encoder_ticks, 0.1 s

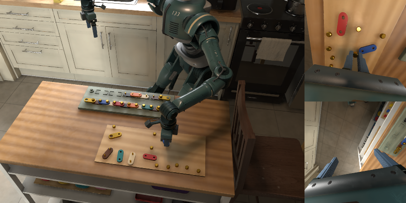R joints 112 33 -99 79 -73 97 -135, 525 -185 269, 0 0 -100, 0 100 0, 110. L joints 63 72 -65 68 -97 85 -42, 451 569 65, 1 0 -100, -59 -81 -1, 15. Torso joints 385. Base. Camera 838 1180 1043, -32 -63 -71, -89 46 0
3318,2426,923,2946,1218,3147,515,110,2766,2870,1305,2822,944,3021,1572,15,385,0,0,2048

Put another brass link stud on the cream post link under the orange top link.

3318,2426,923,2946,1218,3147,514,110,2759,2893,1310,2967,947,3038,1694,0,385,0,0,2048
